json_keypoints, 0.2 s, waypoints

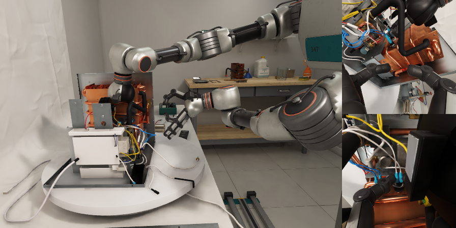R 774 -193 245, 16 -18 -97, 99 -3 17, 8, tips 0 -14 144, 23 78 145, 0 12 146, -23 78 145. L 612 -193 279, 94 -28 -20, 0 -59 81, 27, tips 0 23 129, 23 -102 130, 0 -22 131, -23 -102 129. Base. Camera 662 614 475, -9 -96 -26, -99 10 -3
{"right": {"points": [754.2, -171.5, 361.0, 759.5, -192.3, 242.1, 787.5, -193.1, 246.9], "thumb": [0.0, -13.9, 143.9], "index": [23.0, 77.7, 145.0], "middle": [0.0, 12.2, 146.3], "ring": [-23.0, 78.2, 145.4]}, "left": {"points": [499.6, -159.7, 302.9, 612.3, -206.8, 298.3, 612.6, -179.3, 260.3], "thumb": [0.0, 23.0, 128.7], "index": [23.0, -102.3, 129.5], "middle": [0.0, -21.6, 130.6], "ring": [-23.0, -102.0, 129.4]}, "base": [0.0, 0.0, 0.000]}

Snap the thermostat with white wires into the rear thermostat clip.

{"right": {"points": [760.7, -171.7, 370.0, 768.0, -189.0, 251.1, 787.8, -189.3, 254.0], "thumb": [0.0, 11.3, 130.7], "index": [23.0, 79.0, 144.4], "middle": [0.0, -30.8, 114.4], "ring": [-23.0, 77.9, 145.5]}, "left": {"points": [499.6, -159.6, 302.9, 612.3, -207.1, 298.7, 612.5, -178.9, 260.0], "thumb": [0.0, 23.6, 128.7], "index": [23.0, -101.5, 130.0], "middle": [0.0, -21.5, 130.3], "ring": [-23.0, -102.3, 129.2]}, "base": [0.0, 0.1, 0.001]}
